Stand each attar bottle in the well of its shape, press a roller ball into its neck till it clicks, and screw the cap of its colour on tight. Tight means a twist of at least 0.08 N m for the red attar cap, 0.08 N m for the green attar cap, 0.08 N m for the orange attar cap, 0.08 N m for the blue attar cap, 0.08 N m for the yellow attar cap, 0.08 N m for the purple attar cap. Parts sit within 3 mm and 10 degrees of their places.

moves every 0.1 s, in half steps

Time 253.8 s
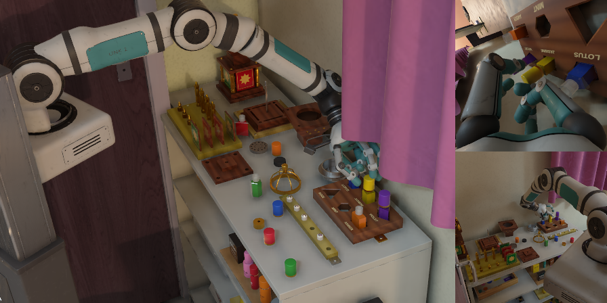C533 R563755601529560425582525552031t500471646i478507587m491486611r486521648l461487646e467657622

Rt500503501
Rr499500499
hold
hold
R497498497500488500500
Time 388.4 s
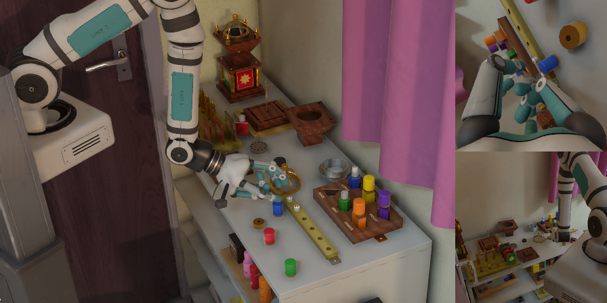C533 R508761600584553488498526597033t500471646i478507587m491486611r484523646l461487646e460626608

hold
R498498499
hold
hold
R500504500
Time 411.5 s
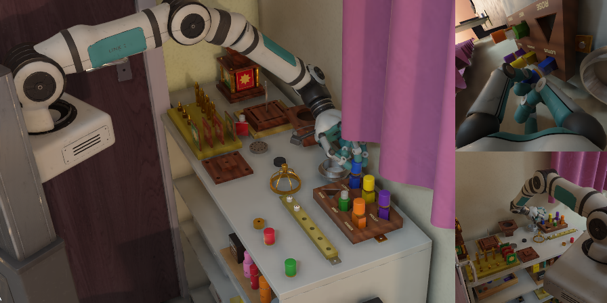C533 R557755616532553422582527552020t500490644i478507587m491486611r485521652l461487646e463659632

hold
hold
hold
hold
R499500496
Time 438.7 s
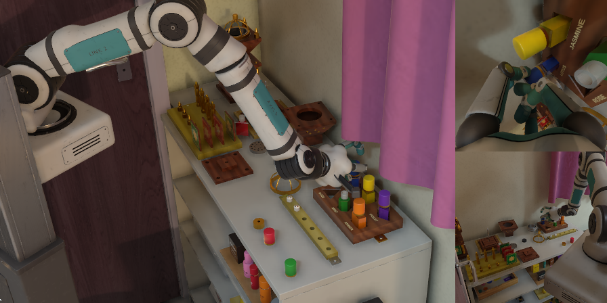C533 R557755612563553557424526560019t500486646i478507587m491486611r488519650l461487646e464636583

R493500508498544499500
R494500506498546499500
R494502506499546502500
R494500506500546500500
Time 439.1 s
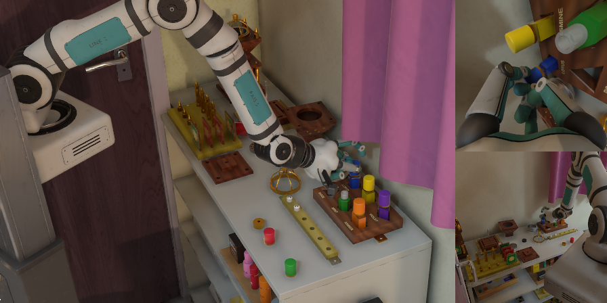C533 R556755612578553533448526582019t500486645i478507587m491486611r488518650l461487646e463630592

R495500509498544499500
R497500509498544499500
R497500508500546500500t500498501
R497500508500546500500t500496502
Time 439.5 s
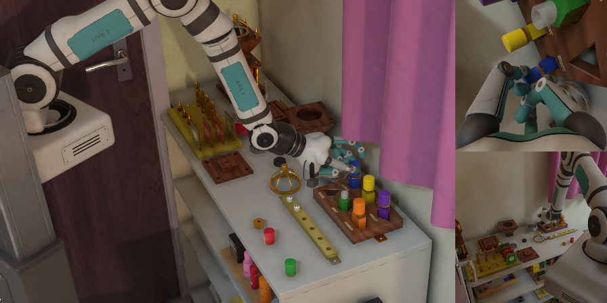C533 R556755613584554505478526594021t500482647i478507587m491486611r488516649l461487646e462629603

R499500508498546499500t500496503r510484491
R500500506498546499500t500503500r507489493
R503500505500546500500t500511496r505493495
R503500505500546500500t500519491
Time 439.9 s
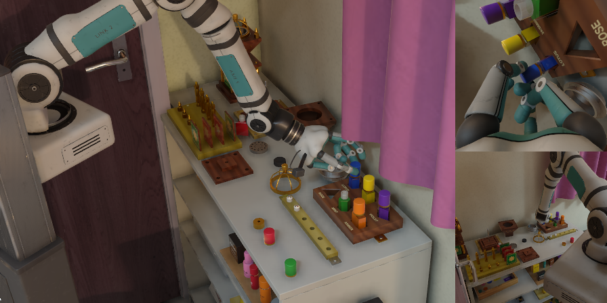C533 R556755614581554477510526596021t500477650i478507587m491486611r489512647l461487646e460630615

R503500505500548500500
R503500505498548499500
R503500505498546499500t500504498r505490495
R504498506500546500500t500504497r505490495
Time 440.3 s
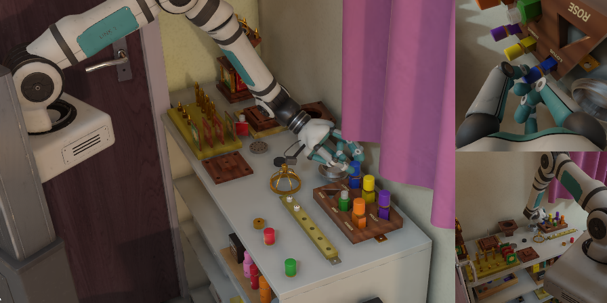C533 R556755615569554451541527587021t500482648i478507587m491486611r488517648l461487646e460636624

R505498504500546500500t500505496r504491495
R505500504500546500500t500508494r504492496
R505498504501546498500t500511493r503493496
R505498504499546497500t500513493r503493496
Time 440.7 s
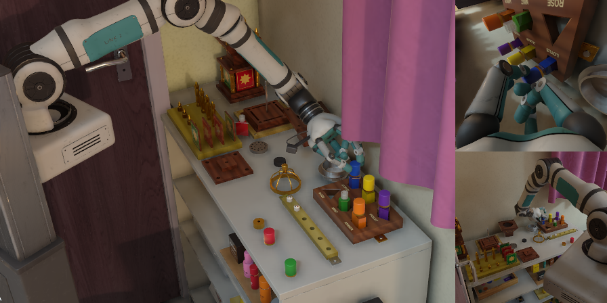C533 R557755615549553431568526568021t500484645i478507587m491486611r487518648l461487646e461646630

R503498503498544499500
R503498503500536500500
R502498501500526500500
hold
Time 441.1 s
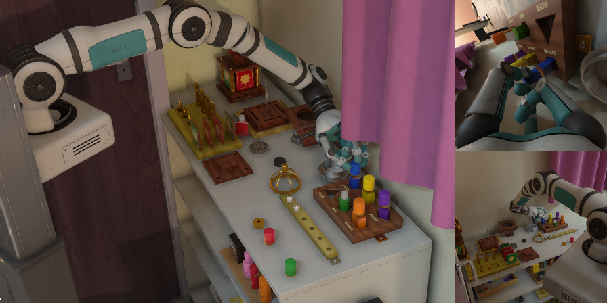C533 R557755616531553421582527550020t500487644i478507587m491486611r486520649l461487646e463660632

R501498498500504500500
hold
hold
Rt500490500r497504498
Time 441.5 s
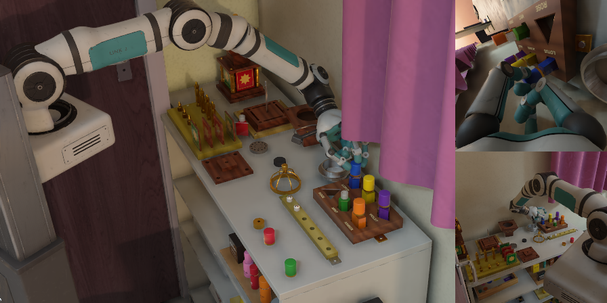C533 R557755616530553421583527549020t500487644i478507587m491486611r486520649l461487646e463661632

Rt500485499r494507499
Rt500487498r494507499
Rt500491501r498503499
Rt500499503r502498499
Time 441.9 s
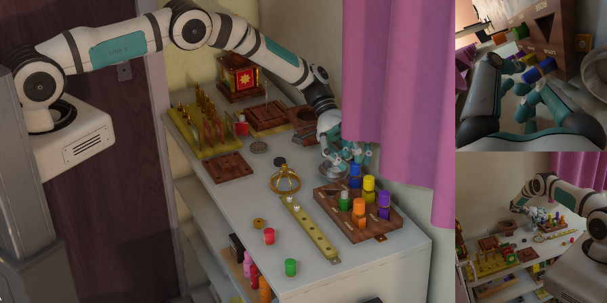C533 R557755616530553421583527549035t500472644i478507587m491486611r481526647l461487646e463661632

Rr503496499
hold
Rt500501501
hold
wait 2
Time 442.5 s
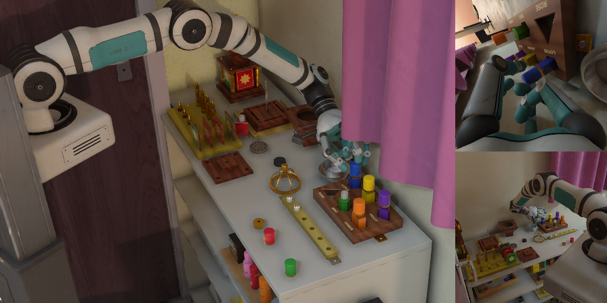C533 R557755616530553421583527549031t500473647i478507587m491486611r484522646l461487646e463661632

R496498499501490498500
R495498496501476498500
R493496496500462500500
R492496493500454500500
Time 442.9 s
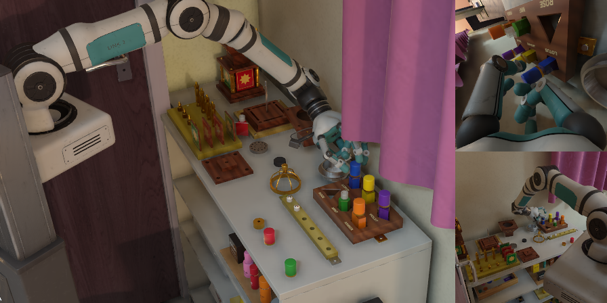C533 R557755616543553427574527562031t500473647i478507587m491486611r484522646l461487646e462652631

R492496493501448498500
R492496491503448499500
R492498491502448501500
R494498492500448500500
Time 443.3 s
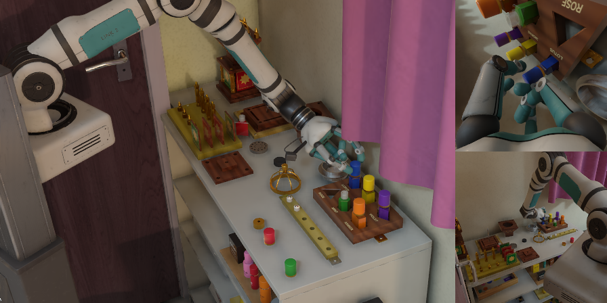C533 R556755615567553449545526586031t500473647i478507587m491486611r484522646l461487646e460637626

R494498492500448500500
R496498492500450500500
R498498493500452500500
R498498493500452500500
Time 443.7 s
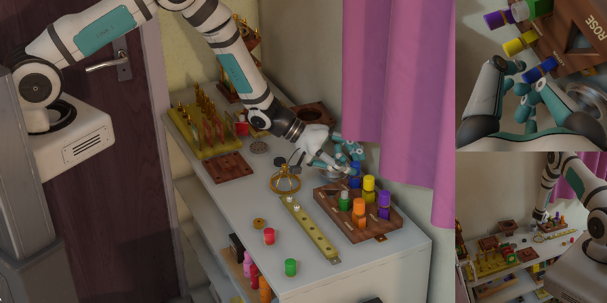C533 R556755614580553473515526595031t500473647i478507587m491486611r484522646l461487646e460631616

R499496491501452498500
R499498491501450498500
R501498492500450500500
R503496492500450500500
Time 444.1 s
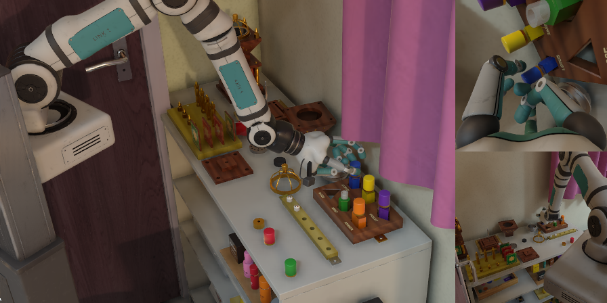C533 R556755613584553507476526594031t500473647i478507587m491486611r484522646l461487646e462629604

R503496492500452500500
R504496493503452499500
R504496493503450499500
R504496493501450498500
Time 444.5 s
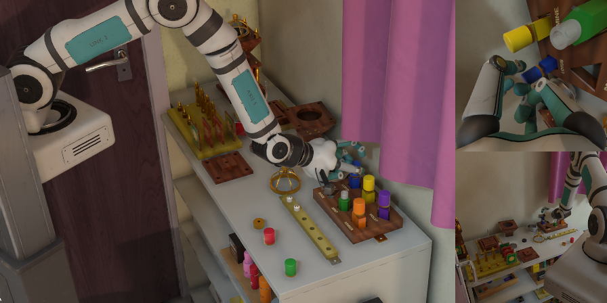C533 R556755612577553536445525580031t500473647i478507587m491486611r484522646l461487646e463630592

R506496496501450498500
R506496496501448498500
R504498495501448498500
R504498495503448497500
